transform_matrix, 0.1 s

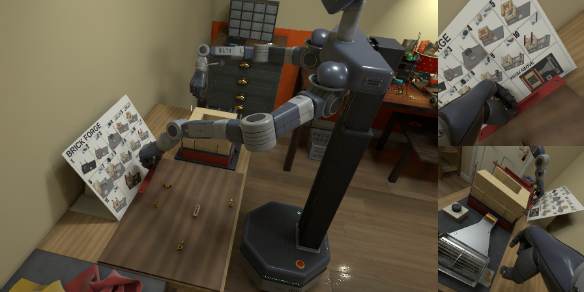R 591 -188 130, -6 0 -100, 0 100 0, 29, tips 15 17 124, 15 77 126, 6 44 74, -10 41 66, -21 39 60. L 653 330 79, 0 0 -100, -100 0 0, 0, tips 16 -41 125, 23 -55 125, 7 -55 125, -10 -40 60, -21 -39 54. Base. Camera 282 1131 832, 12 -80 -59, -98 -20 8
right matrix: -0.998 0.001 -0.058 0.591 0.001 1.000 0.001 -0.188 0.058 0.001 -0.998 0.130; gripper: 0.029; thumb: 0.015 0.017 0.124; index: 0.015 0.077 0.126; middle: 0.006 0.044 0.074; ring: -0.010 0.041 0.066; little: -0.021 0.039 0.060
left matrix: 0.004 -1.000 0.002 0.653 -1.000 -0.004 0.001 0.330 -0.001 -0.002 -1.000 0.079; gripper: 0.000; thumb: 0.016 -0.041 0.125; index: 0.023 -0.055 0.125; middle: 0.007 -0.055 0.125; ring: -0.010 -0.040 0.060; little: -0.021 -0.039 0.054
base: 0.000 0.000 0.000

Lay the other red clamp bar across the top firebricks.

right matrix: -0.998 0.001 -0.057 0.591 0.001 1.000 0.001 -0.188 0.057 0.001 -0.998 0.130; gripper: 0.028; thumb: 0.014 0.017 0.124; middle: 0.007 0.044 0.074; little: -0.021 0.039 0.059
left matrix: -0.005 -1.000 0.001 0.653 -1.000 0.005 0.000 0.328 0.000 -0.001 -1.000 0.134; thumb: 0.017 -0.059 0.118; index: 0.022 -0.047 0.122; middle: 0.006 -0.046 0.122; ring: -0.010 -0.040 0.059; little: -0.020 -0.039 0.054
